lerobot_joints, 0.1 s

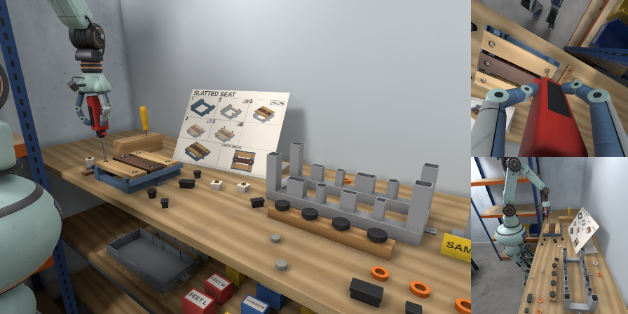R joints -29 11 124 -1 40 -58, 325 188 192, -2 2 -100, 4 100 2, 42, tips 0 -28 145, 26 15 146, -26 16 146. Torso joints 307. Base. Camera -114 -726 354, 74 60 -30, 62 -78 -2
{"j1.pos": -28.8, "j2.pos": 11.1, "j3.pos": 124.5, "j4.pos": -1.5, "j5.pos": 40.0, "j6.pos": -57.8, "grip.pos": 30, "thumb_x.pos": 0.0, "thumb_y.pos": -28.0, "thumb_z.pos": 145.2, "index_x.pos": 25.6, "index_y.pos": 14.9, "index_z.pos": 145.9, "middle_x.pos": -25.5, "middle_y.pos": 15.9, "middle_z.pos": 145.8, "t1.pos": 306.8, "forward.pos": 0.0, "left.pos": 0.0, "turn_left.pos": 0.0}

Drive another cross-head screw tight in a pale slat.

{"j1.pos": -28.8, "j2.pos": 11.3, "j3.pos": 124.5, "j4.pos": -1.5, "j5.pos": 39.7, "j6.pos": -57.7, "grip.pos": 19, "thumb_x.pos": 0.0, "thumb_y.pos": -5.4, "thumb_z.pos": 135.3, "index_x.pos": -10.5, "index_y.pos": -1.0, "index_z.pos": 124.9, "middle_x.pos": 10.4, "middle_y.pos": -0.3, "middle_z.pos": 124.8, "t1.pos": 306.7, "forward.pos": 0.0, "left.pos": -0.2, "turn_left.pos": 0.0}
